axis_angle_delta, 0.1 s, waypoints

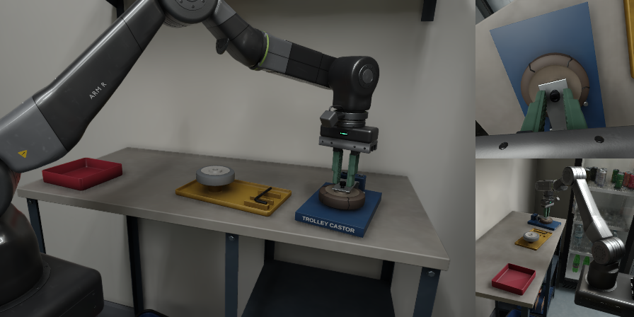R 519 -494 79, 0 0 -100, 31 95 0, 21. Base. Camera -221 -540 324, 89 36 -27, 38 -92 2

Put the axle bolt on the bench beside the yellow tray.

position: 0.0 0.0 0.0; rotation: 0.30 0.27 -0.91 0.2
base: 0.0 0.0 0.0
